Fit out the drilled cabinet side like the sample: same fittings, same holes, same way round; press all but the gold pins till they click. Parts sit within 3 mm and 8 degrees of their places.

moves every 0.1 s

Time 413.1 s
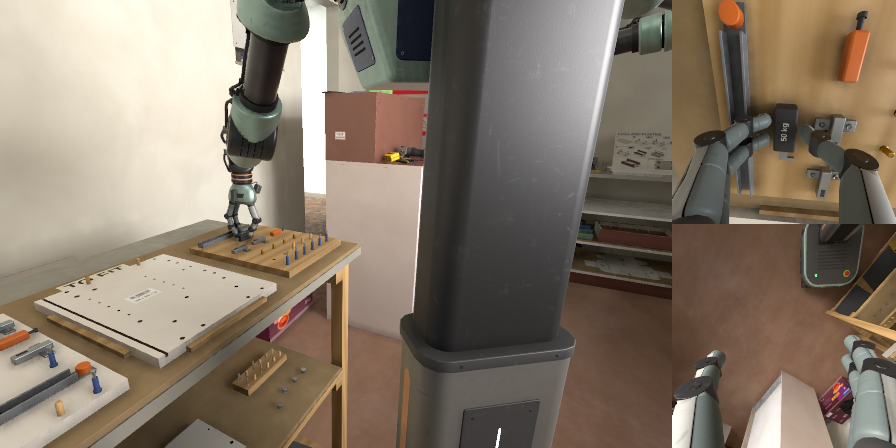C517 R624529486500600500402500483126t500425646i512574647m488574647e679455431 L430585511496600502589505454030t500525645i512478646m488477646e458510436

Lt500496500i500505500m500504500
Lt500496500i500505500m500504500
L500499499t500496500m500504500
Lt500501500i500499500m500504500
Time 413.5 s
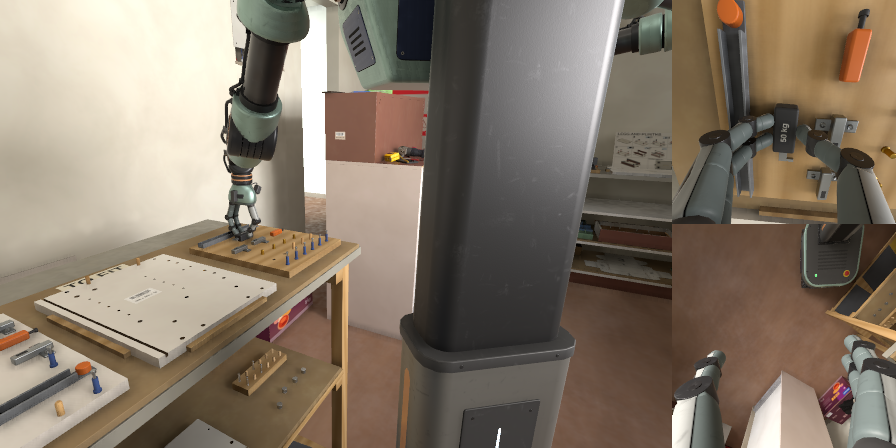C517 R624529486500600500402500483126t500425646i512574647m488574647e679455431 L430586511496600503589505454023t500522646i512481647m488481646e458510436

Lt500496499i500504499
Lt500480492i500516494m500514495
Lt500466482i500527488m500524489
Lt500462476i500531484m500529485
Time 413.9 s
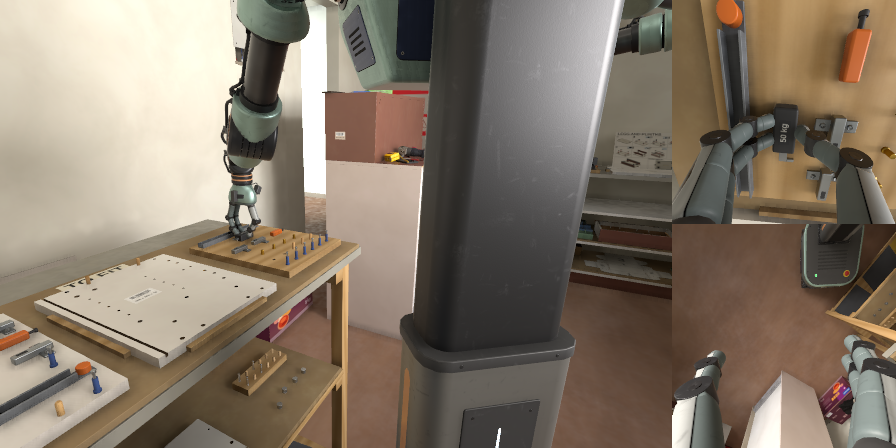C517 R624529486500600500402500483126t500425646i512574647m488574647e679455431 L430586511496600502589505454020t500519645i512483646m488482646e458510436

Lt500463477
L499499498i500532484m500530485
Li500533483
hold
L499498499
hold
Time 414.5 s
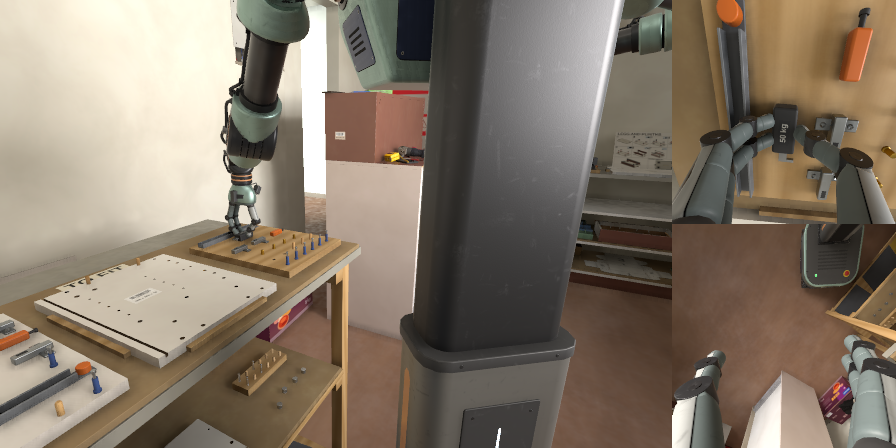C517 R624529486500600500402500483126t500425646i512574647m488574647e679455431 L430586511496600502589505454019t500518644i512482646m488482646e458510436

hold
L499496499
L499492499
L500488499
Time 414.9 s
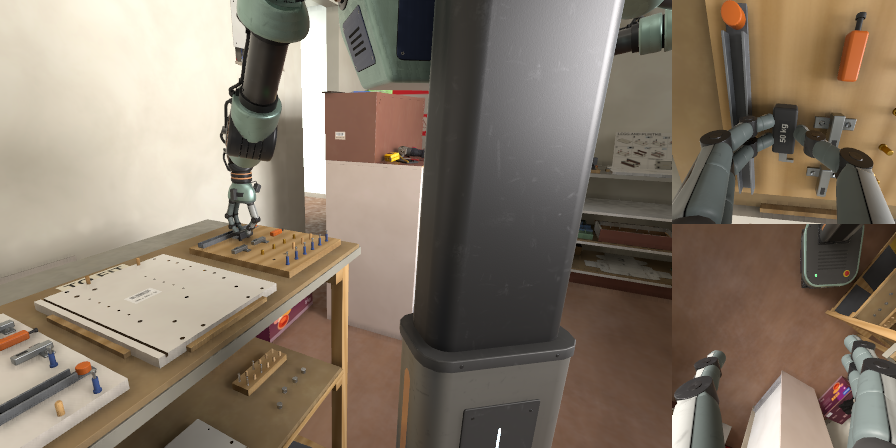C517 R624529486500600500402500483126t500425646i512574647m488574647e679455431 L430584511496600503589505454019t500518644i512482646m488482646e458510435

L499485498
L494486490
L486490478
L477494466
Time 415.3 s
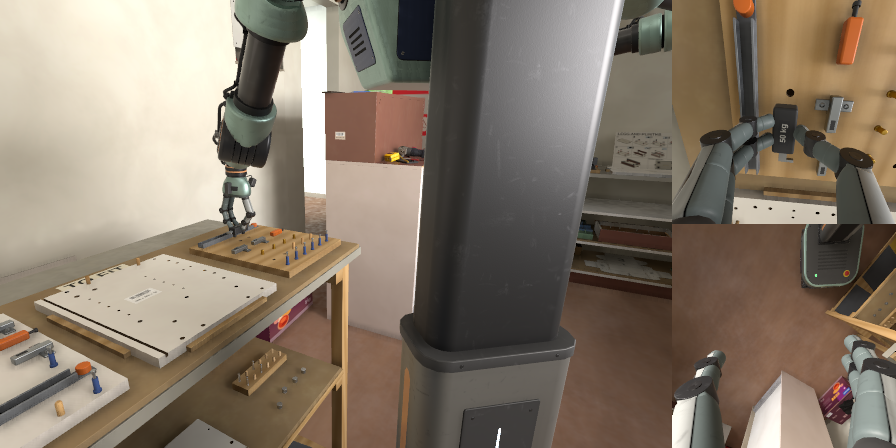C517 R624529486500600500402500483126t500425646i512574647m488574647e678455431 L426579506496600503589505454019t500518644i512482646m488482646e455513430

L471497457500500500500
L468499454
L467500453
L469500454
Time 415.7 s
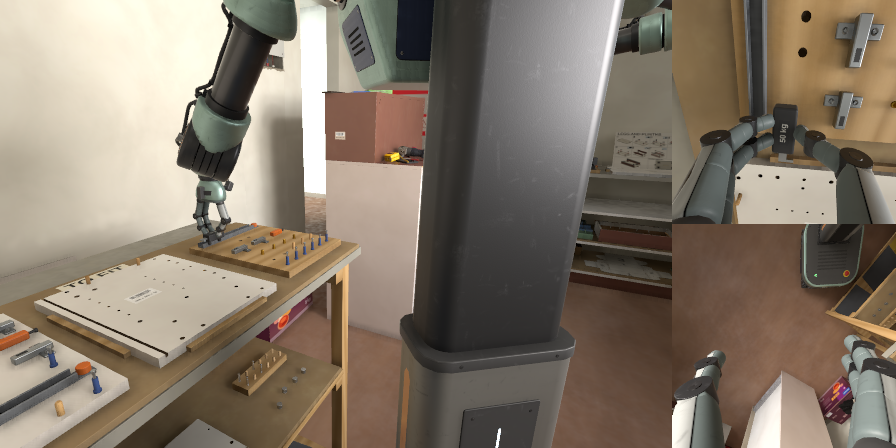C517 R623529486500600500402500483126t500425646i512574647m488574647e679455431 L413579487495600503588506454019t500518644i512482646m488482646e445516413

L468500453
L468499453
L468499454
L469499454t500464479m500531484
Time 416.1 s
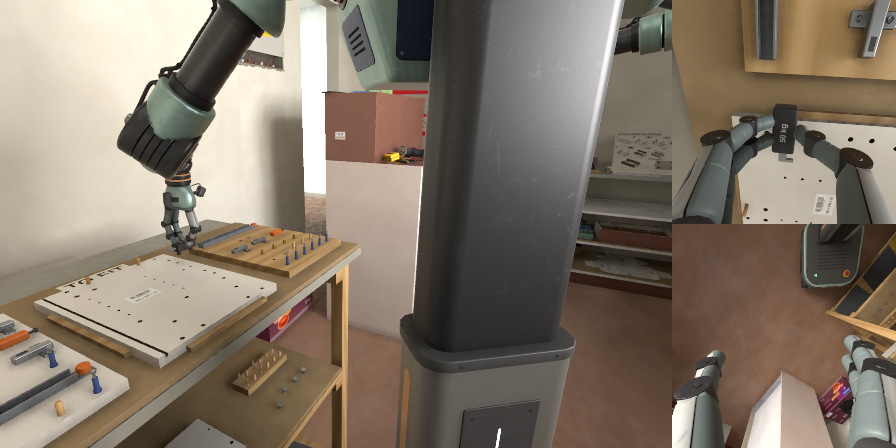C517 R624529486500600500402500483126t500425646i512574647m488574647e679455431 L401579471495600503588505454019t500518644i512482646m488482646e432510395

L468499453
L469499454
L468499454
L468499453
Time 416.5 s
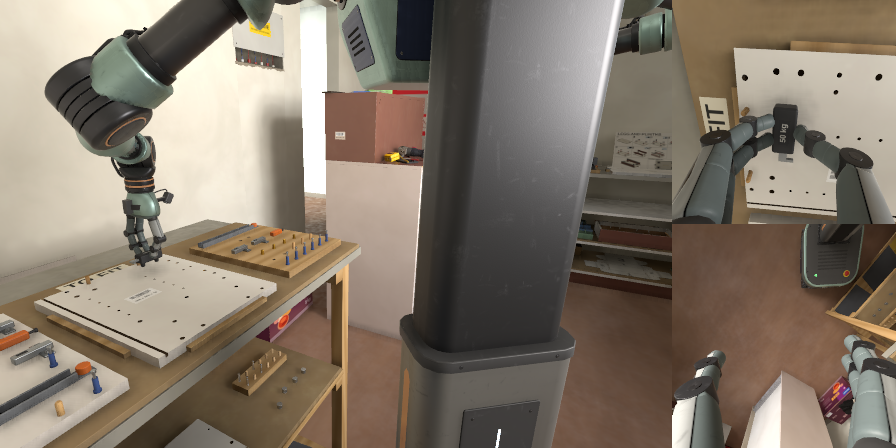C517 R623529486500600500402500483126t500425646i512574647m488574647e679455431 L386579449495600503588505454019t500518644i512482646m488482646e420498380

L468499453
L470499455500500501500
L470499456
L474500460
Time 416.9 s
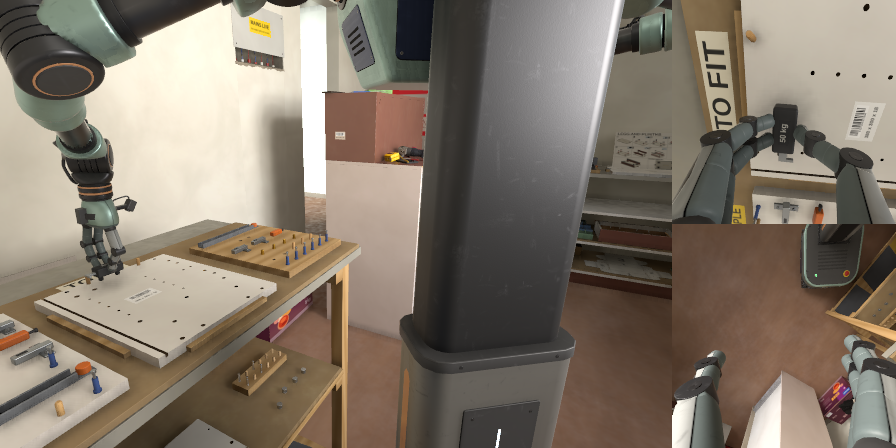C517 R623529486500600500402500483126t500425646i512574647m488574647e679455431 L373579431494600503588506454019t500518644i512482646m488482646e412481372

L478501467
L485503477
L491504485
L497503493
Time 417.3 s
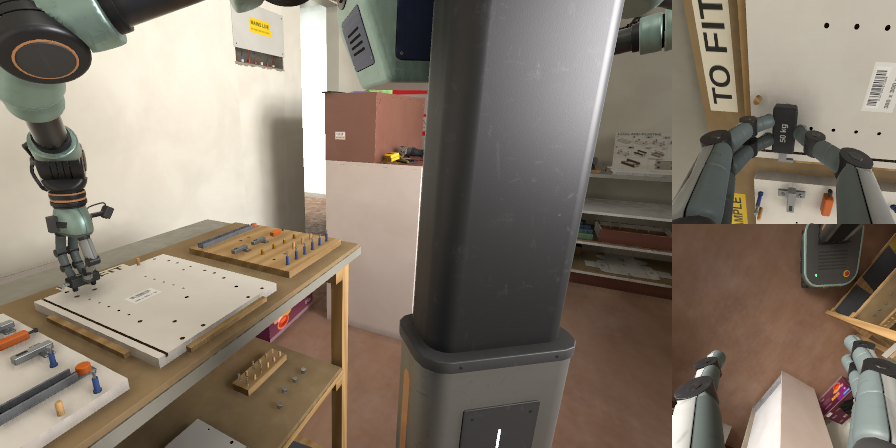C517 R624529486500600500402500483126t500425646i512574647m488574647e679455431 L367581423495600503588506454019t500518644i512482646m488482646e411476370

L500501497
hold
L501499499
hold
L501502499
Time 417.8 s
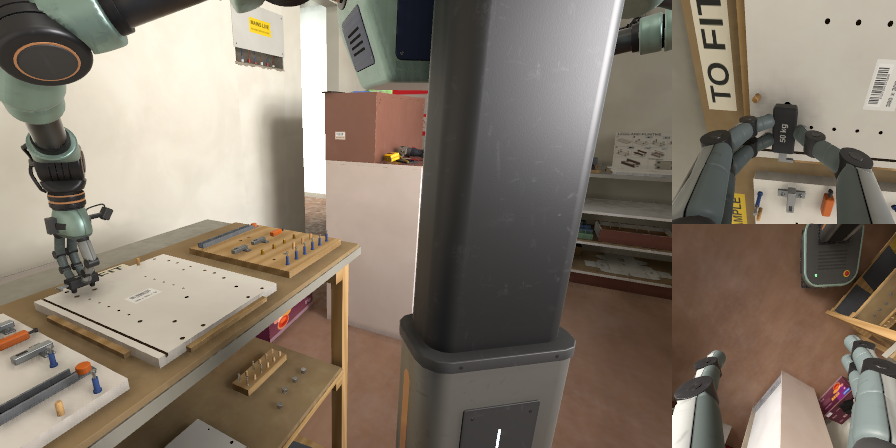C517 R624529486500600500402500483126t500425646i512574647m488574647e679455431 L367581423495600503588506454019t500518644i512482646m488482646e411477370

L503506499501500500500
L503506499
L501504499
L500503499
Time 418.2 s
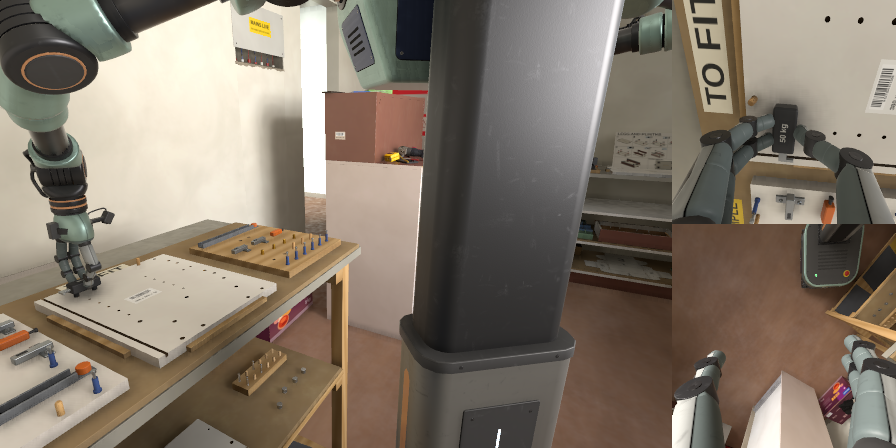C517 R623529486500600500402500483126t500425646i512574647m488574647e679455431 L368583423495600503588506454019t500518644i512482646m488482646e412480370

L501504499
L501504499
hold
L501499499
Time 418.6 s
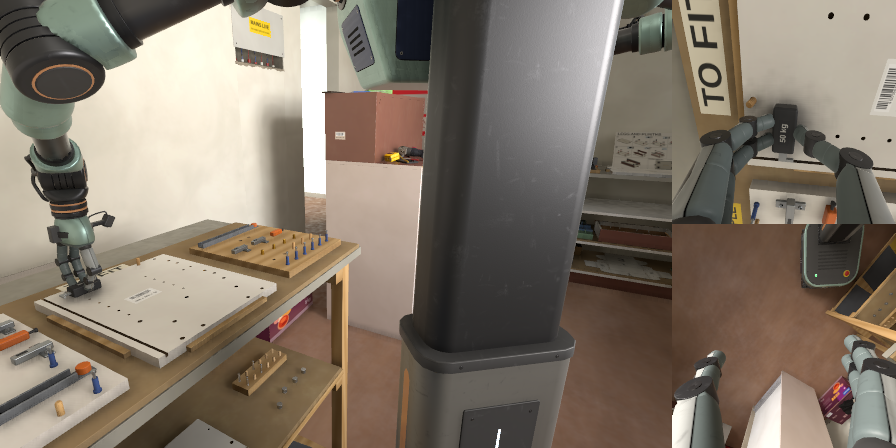C517 R623529486500600500402500483126t500425646i512574647m488574647e679455431 L368585423495600503588506454019t500518644i512482646m488482646e413482370

hold
hold
hold
L501500499
L501502499
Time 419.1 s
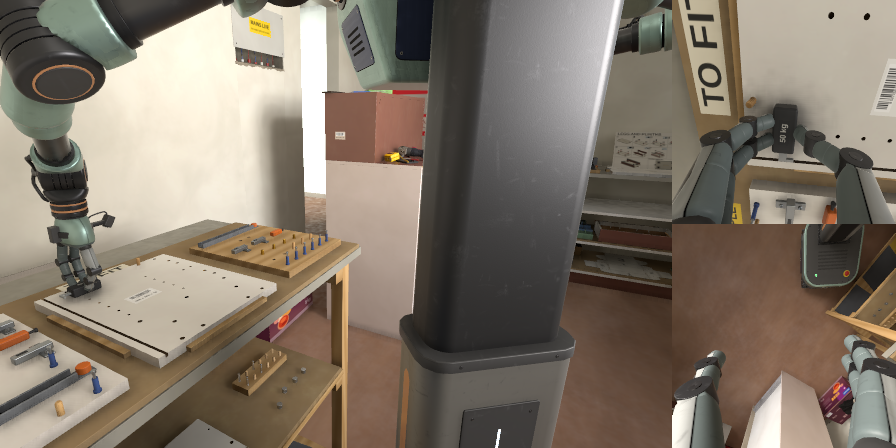C517 R623529486500600500402500483126t500425646i512574647m488574647e678455431 L368585423495600503588506454019t500518644i512482646m488482646e413482370

L501505498
L500508497
L500511496
L500514496t500463477i500532484m500530485
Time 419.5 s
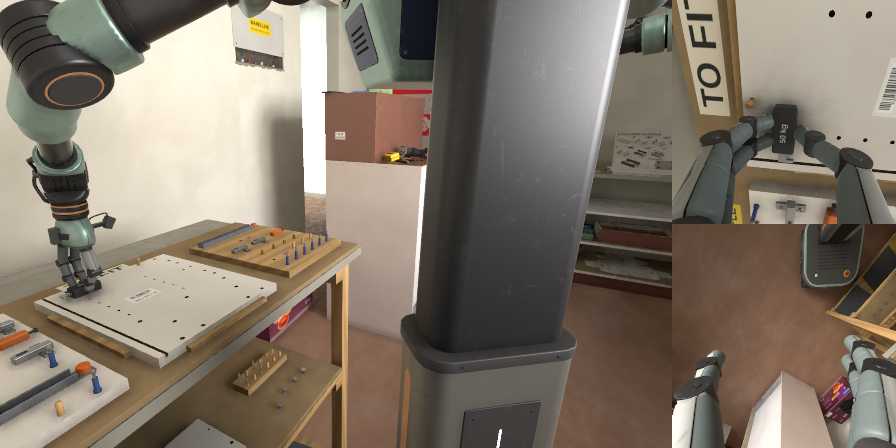C517 R625529486500600500402500483126t500425646i512574647m488574647e679455431 L368586423494600504588507454019t500518644i512482646m488482646e414485370

L500515496
hold
L499513496
hold
L499512496t500472485i500525489m500524490
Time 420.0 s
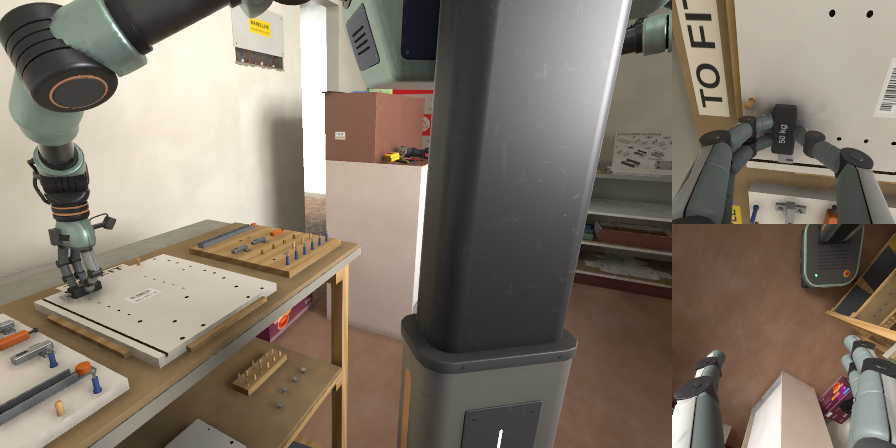C517 R625529486500600500402500483126t500425646i512574647m488574647e679455431 L368586423494600504588508454019t500518644i512482646m488482646e415486371

L499505497t500490496i500509497m500509497
L500499498t500501500i500499500m500499500
L500498499t500502500i500498500m500498500
L501496499t500502500i500497500m500497500
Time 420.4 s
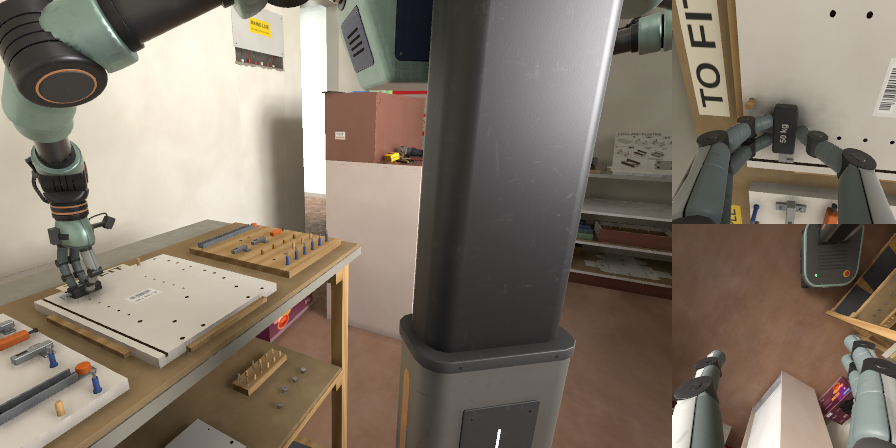C517 R623529486500600500402500483126t500425646i512574647m488574647e679455431 L368586423495600503588506454023t500521644i512480646m488480646e414483370

L503488501t500502500i500497500m500497500
L507480506t500502500
L518481519i500497500m500498500
L528487531t500502500i500497500m500498500
